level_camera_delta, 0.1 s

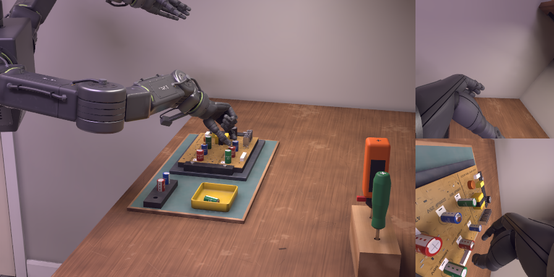R 56 581 1604, 60 76 -23, 35 0 94, 17, tips 13 19 104, 13 60 106, 5 36 62, -8 34 55, -18 32 49. L -71 324 1933, 86 45 -25, -24 -7 -97, 81, tips 13 10 103, 18 -89 104, 3 -89 105, -11 -90 102, -24 -88 86. Camera 1480, 0 34 94, 100 0 0

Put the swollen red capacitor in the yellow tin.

R501502499500499499501t500500500i500499500m500500499r500500500l500500500 L500500500500500500500
